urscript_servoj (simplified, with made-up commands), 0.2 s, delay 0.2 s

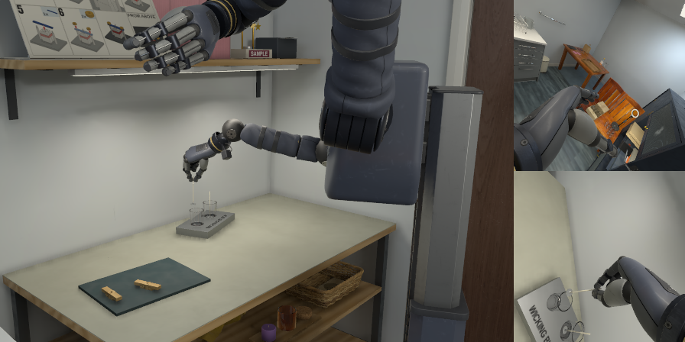R joints 23 49 -12 89 40 -54 -17, 619 -463 194, 26 -34 -91, 93 35 13, 0, tips 15 39 125, 16 54 126, 7 43 71, -10 41 63, -22 39 57. L joints 9 139 23 138 -96 110 14, 365 414 614, 78 50 -39, 55 -83 3, 96, tips 15 12 123, 21 -106 124, 4 -106 125, -13 -107 122, -28 -104 102. Torso joints 821. Base. Camera 23 1093 609, 23 -95 -23, -97 -24 1
right: servoj([0.3936, 0.8594, -0.2128, 1.5588, 0.7039, -0.9426, -0.3020])
right: rq_move(255)
right: set_thumb([0.015, 0.039, 0.125])
right: set_index([0.016, 0.054, 0.126])
right: set_middle([0.007, 0.043, 0.071])
right: set_ring([-0.010, 0.041, 0.063])
right: set_little([-0.022, 0.039, 0.057])
left: servoj([0.1507, 2.4227, 0.4064, 2.4156, -1.6769, 1.9112, 0.2443])
left: rq_move(0)
left: set_thumb([0.015, 0.012, 0.123])
left: set_index([0.021, -0.106, 0.124])
left: set_middle([0.004, -0.106, 0.125])
left: set_ring([-0.013, -0.107, 0.122])
left: set_little([-0.028, -0.104, 0.102])
set_torso([0.821])
set_base([0.000, 0.000, 0.0000])

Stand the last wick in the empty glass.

right: servoj([0.3902, 0.8619, -0.2100, 1.4759, 0.7220, -0.8847, -0.3440])
right: set_thumb([0.015, 0.043, 0.124])
right: set_index([0.016, 0.051, 0.125])
right: set_little([-0.021, 0.039, 0.056])
set_base([0.000, 0.000, 0.0001])
